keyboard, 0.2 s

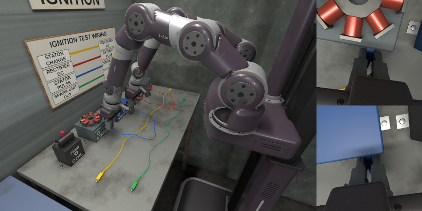R -150 483 778, -25 96 10, 39 0 92, 12. L -224 482 595, -24 97 10, 38 0 92, 12. Base. Camera 535, 1 53 85, 100 -1 0

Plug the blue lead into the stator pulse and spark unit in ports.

R> x12 L> x12
